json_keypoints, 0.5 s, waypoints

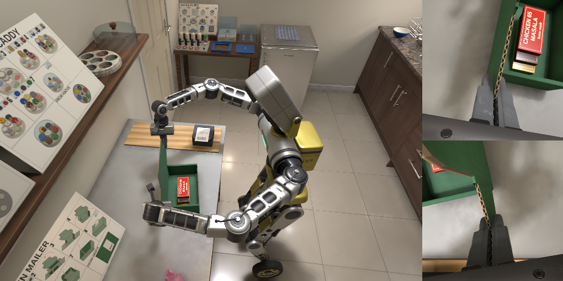R 572 -145 193, 0 22 -97, 100 -1 0, 2. L 576 188 175, 0 -62 -78, -100 0 0, 2. Base. Camera 416 799 1156, -6 -70 -71, -100 9 0
{"right": {"points": [571.5, -172.4, 310.1, 560.9, -145.3, 193.2, 583.0, -145.6, 193.2]}, "left": {"points": [575.6, 261.9, 269.3, 564.5, 187.6, 175.1, 586.6, 187.5, 175.1]}, "base": [0.0, 0.0, 0.000]}

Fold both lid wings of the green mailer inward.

{"right": {"points": [556.7, -169.1, 310.1, 555.0, -140.5, 193.2, 574.2, -146.2, 193.2]}, "left": {"points": [548.6, 257.6, 270.0, 558.2, 184.0, 175.1, 578.0, 189.3, 175.2]}, "base": [0.1, -0.1, -0.001]}
